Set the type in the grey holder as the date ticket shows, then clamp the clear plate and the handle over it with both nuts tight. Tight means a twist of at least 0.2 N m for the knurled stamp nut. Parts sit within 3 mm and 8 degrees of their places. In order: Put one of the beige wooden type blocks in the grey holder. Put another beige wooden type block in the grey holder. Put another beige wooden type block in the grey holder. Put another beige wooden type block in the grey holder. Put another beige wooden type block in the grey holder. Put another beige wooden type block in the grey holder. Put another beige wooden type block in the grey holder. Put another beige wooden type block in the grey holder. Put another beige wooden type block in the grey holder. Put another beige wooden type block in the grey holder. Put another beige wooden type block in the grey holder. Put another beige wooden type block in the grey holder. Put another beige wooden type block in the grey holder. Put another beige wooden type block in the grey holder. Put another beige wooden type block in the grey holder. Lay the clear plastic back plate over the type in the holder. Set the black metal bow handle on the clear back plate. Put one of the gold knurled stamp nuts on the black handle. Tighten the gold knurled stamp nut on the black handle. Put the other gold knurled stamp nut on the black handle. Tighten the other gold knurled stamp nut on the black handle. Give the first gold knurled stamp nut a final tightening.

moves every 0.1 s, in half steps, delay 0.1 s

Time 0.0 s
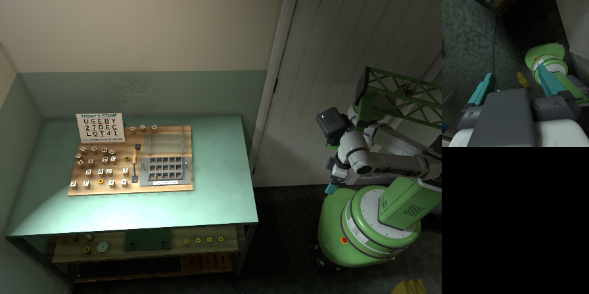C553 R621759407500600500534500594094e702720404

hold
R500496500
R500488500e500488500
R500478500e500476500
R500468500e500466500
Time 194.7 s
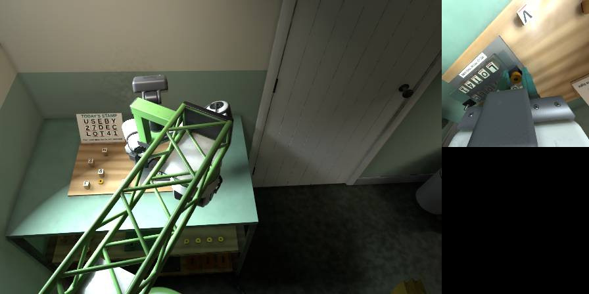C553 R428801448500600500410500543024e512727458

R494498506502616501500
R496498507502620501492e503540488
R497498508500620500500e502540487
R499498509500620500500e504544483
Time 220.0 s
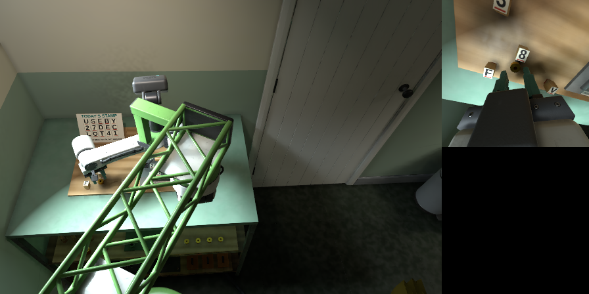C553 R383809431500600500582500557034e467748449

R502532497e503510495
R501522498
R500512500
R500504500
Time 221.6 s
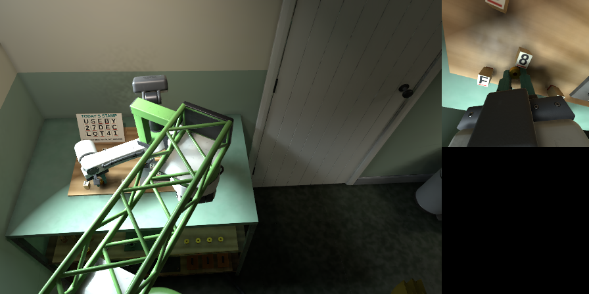C553 R383814431500600500582500557022e467750448

R500468500
R504446501500496500500
R512430503498490499500e510464521
R529422507498476499500e524454528
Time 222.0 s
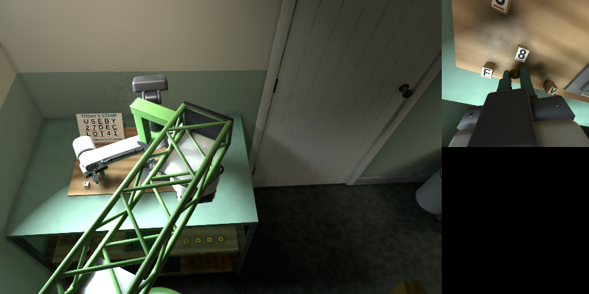C553 R384806431500600500581500559022e468748449

R550424512500460500500e546454531
R577436518500444500500e572456532
R599452526498430499500
R611468529498424499500
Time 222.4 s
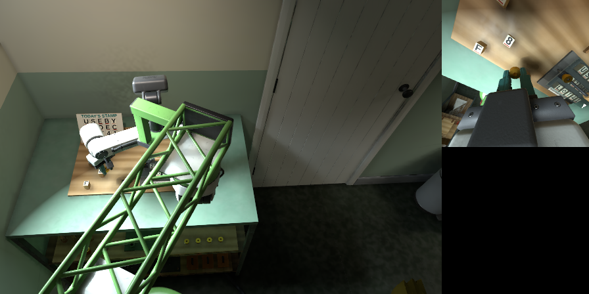C553 R400790435499600500551500586022e483736457

R615480529499422497500
R618484529501422498500e620464504
R620486530498422499500e624460495
R619484532498422499500e627460484
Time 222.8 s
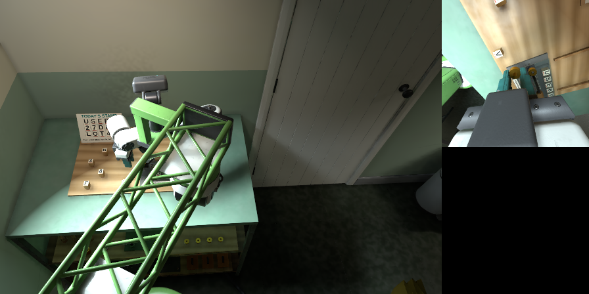C553 R421786441500600500504500600022e502731458

R617484531501422498500e623460475
R618484529501422498500e623458465
R618486529498422499500e621458454
R615486529498422499500
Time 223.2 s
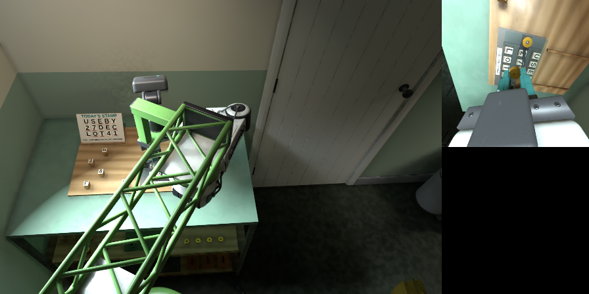C553 R450783448500600500442500582022e536721450

R614490531500422500500
R605504527500432500500
R593518524500448500500
R565534518501466498500
